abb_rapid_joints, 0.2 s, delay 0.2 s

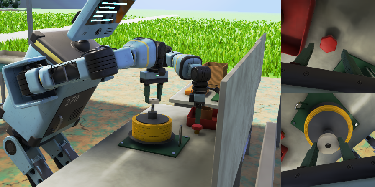R joints 140 9 -90 90 -72 93 -64, 468 24 992, 0 0 -100, -57 -82 1, 48. L joints 132 31 -106 75 102 -82 57, 619 215 875, 0 0 -100, 26 -97 0, 68. Torso joints 342. Base. Camera 945 -1221 1361, -38 89 -25, 92 40 3
T_ROB_R: MoveAbsJ [139.6,8.8,-90.4,89.5,-72.1,92.8,-64.2], vmax, fine, tool0;
T_ROB_R: g_MoveTo 48.0;
T_ROB_L: MoveAbsJ [132.1,30.7,-106.5,75.0,101.5,-81.7,57.1], vmax, fine, tool0;
T_ROB_L: g_MoveTo 67.9;
Set_torso [342.2];
Set_base [0.0,0.0,0.0];

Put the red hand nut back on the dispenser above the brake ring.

T_ROB_R: MoveAbsJ [138.0,9.0,-91.4,90.6,-73.6,91.3,-63.6], vmax, fine, tool0;
T_ROB_R: g_MoveTo 38.3;
T_ROB_L: MoveAbsJ [131.7,30.8,-105.7,74.9,101.0,-82.2,56.6], vmax, fine, tool0;
Set_base [0.0,0.1,0.0];
